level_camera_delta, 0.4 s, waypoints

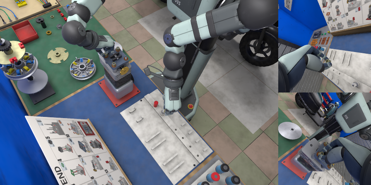R -109 619 516, 1 100 0, 80 -1 61, 2, tips 13 29 104, 14 49 105, 5 37 55, -8 34 49. L 126 668 294, 0 100 0, -9 0 100, 3, tips 14 -28 104, 13 -49 105, 6 -38 53, -9 -36 47. Base. Camera 880, 3 88 48, 100 -4 0

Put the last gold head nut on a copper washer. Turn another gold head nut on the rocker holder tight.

R500500501501599500498t501511497i501489496m500501498r500501499 L500500501500500500497t501489496i502511496m500501500r500500500
